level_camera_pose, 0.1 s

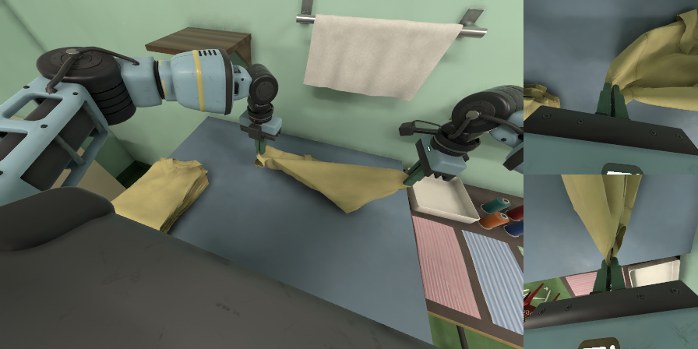R 398 378 282, 0 100 0, 33 0 94, 4. L -3 398 419, 0 100 -1, 89 -1 -46, 3. Base. Head 20 52. Camera 518, 0 78 62, 100 0 0
R600594320500600500533500594004 L499599355500600499589499454003 B500500500 E500500

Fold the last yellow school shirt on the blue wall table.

R601588319500600500533500594000 L497592354500600499584499446005 E500499
